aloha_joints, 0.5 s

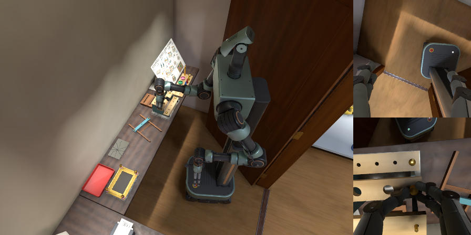R joints 10 0 92 1 -102 -69, 473 -234 121, 0 2 -100, 35 94 2, 9, tips 0 -13 145, 12 13 146, -12 13 146. L joints -43 8 126 1 -83 97, 187 282 73, 0 9 -100, 3 -100 -9, 126, tips 0 75 145, 12 -74 147, -12 -74 147. Torso joints 929. Base. Camera 292 873 1513, 3 -59 -81, -100 -7 1
[-0.744, 0.142, 2.196, 0.013, -1.456, 1.692, 1.00, 0.000, 0.075, 0.145, 0.012, -0.074, 0.147, -0.012, -0.074, 0.147, 0.180, 0.003, 1.606, 0.020, -1.782, -1.210, 0.07, 0.000, -0.013, 0.145, 0.012, 0.013, 0.146, -0.012, 0.013, 0.146, 0.929, 0.000, 0.000, 0.000]

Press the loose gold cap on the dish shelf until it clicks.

[-0.744, 0.143, 2.196, 0.014, -1.456, 1.693, 1.00, 0.000, 0.075, 0.145, 0.012, -0.074, 0.147, -0.012, -0.074, 0.147, 0.180, 0.002, 1.605, 0.019, -1.781, -1.210, 0.19, 0.000, -0.021, 0.145, 0.012, 0.020, 0.146, -0.012, 0.020, 0.146, 0.929, 0.000, 0.000, 0.000]
